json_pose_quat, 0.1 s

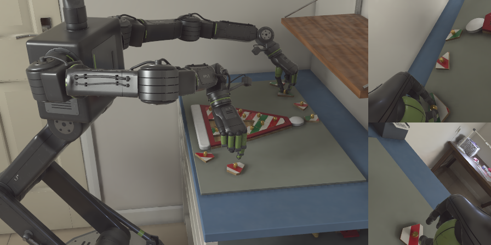R 501 -55 71, 0 0 -100, 64 -77 0, 12, tips 15 27 124, 16 66 126, 7 44 74, -10 40 66, -22 39 60. L 590 526 31, 0 0 -100, -94 33 0, 1, tips 15 -34 124, 16 -56 125, 6 -44 68, -9 -40 59, -21 -39 54. Base. Camera 713 -1231 757, -26 86 -44, 96 27 -4
{"right": {"position": [0.501, -0.055, 0.071], "rotation": [0.002, 0.940, 0.342, -0.002], "gripper": 0.012, "thumb": [0.015, 0.027, 0.124], "index": [0.016, 0.066, 0.126], "middle": [0.007, 0.044, 0.074], "ring": [-0.010, 0.040, 0.066], "little": [-0.022, 0.039, 0.060]}, "left": {"position": [0.590, 0.526, 0.031], "rotation": [0.001, 0.580, -0.815, 0.002], "gripper": 0.001, "thumb": [0.015, -0.034, 0.124], "index": [0.016, -0.056, 0.125], "middle": [0.006, -0.044, 0.068], "ring": [-0.009, -0.040, 0.059], "little": [-0.021, -0.039, 0.054]}, "base": [0.000, 0.000, 0.000]}

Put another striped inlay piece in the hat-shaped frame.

{"right": {"position": [0.500, -0.055, 0.071], "thumb": [0.015, 0.028, 0.124], "index": [0.015, 0.066, 0.126], "little": [-0.021, 0.039, 0.060]}, "left": {"position": [0.591, 0.526, 0.045], "gripper": 0.000, "thumb": [0.017, -0.048, 0.120], "index": [0.018, -0.042, 0.120], "middle": [0.006, -0.044, 0.065], "ring": [-0.009, -0.041, 0.057], "little": [-0.021, -0.040, 0.052]}}
